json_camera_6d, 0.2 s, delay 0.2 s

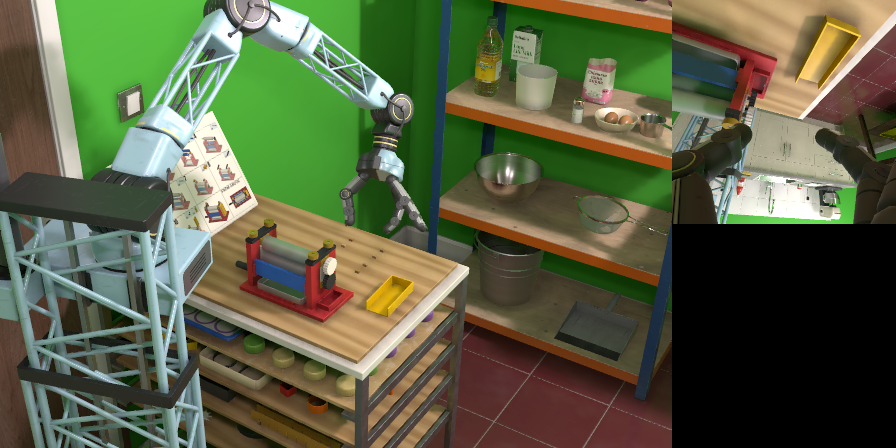R 81 -7 2233, -20 98 -5, 96 18 -22, 71, tips 0 -48 176, 30 125 157, 0 46 178, -30 125 157. Base. Camera 1347, 0 -86 -51
{"arm": {"position": [0.081, -0.007, 2.233], "rotation": [0.208, 0.092, 0.974, 0.958, 0.183, -0.222], "gripper": 0.071, "thumb": [0.000, -0.048, 0.176], "index": [0.030, 0.125, 0.157], "middle": [0.000, 0.046, 0.178], "ring": [-0.030, 0.125, 0.157]}, "base": [0.000, 0.000, 0.000]}

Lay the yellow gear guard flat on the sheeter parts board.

{"arm": {"position": [0.136, 0.073, 2.261], "rotation": [0.379, 0.230, 0.896, 0.889, 0.177, -0.422], "gripper": 0.072, "thumb": [0.000, -0.049, 0.176], "index": [0.030, 0.125, 0.157], "middle": [0.000, 0.047, 0.178], "ring": [-0.030, 0.125, 0.156]}, "base": [0.000, 0.000, 0.000]}
